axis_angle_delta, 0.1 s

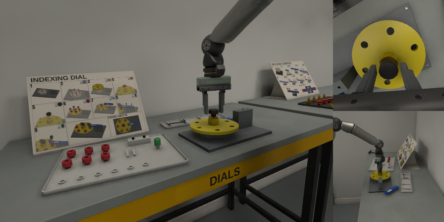R 147 -510 106, 0 0 -100, 93 -36 0, 45. Camera 587 10 260, -42 -88 -22, -89 44 -6

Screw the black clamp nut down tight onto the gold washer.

position: 0.0 0.0 0.0; rotation: 0.03 0.15 0.99 0.1; gripper: 0.5
